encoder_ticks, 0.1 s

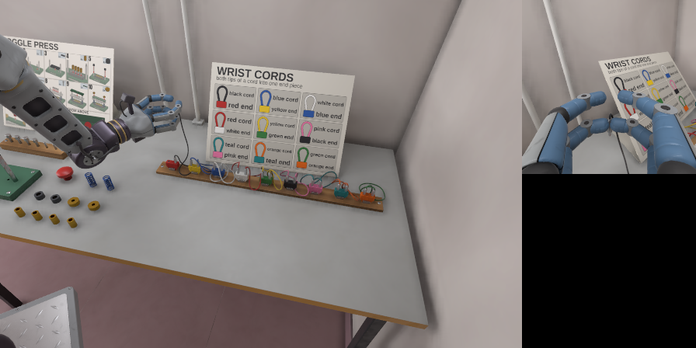R joints -63 33 121 46 -72 78, 763 496 196, 94 34 1, 34 -94 -11, 15, tips 19 -11 141, 18 20 144, -18 9 131, -18 -8 130. Torso joints 299. Camera 601 -259 622, 38 63 -67, 87 -49 3
1336,2423,3429,2567,1226,2939,15,19,-11,141,18,20,144,-18,9,131,-18,-8,130,299

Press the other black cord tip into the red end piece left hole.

1307,2510,3432,2606,1126,2965,15,19,-11,141,18,20,144,-18,-17,111,-18,17,111,300
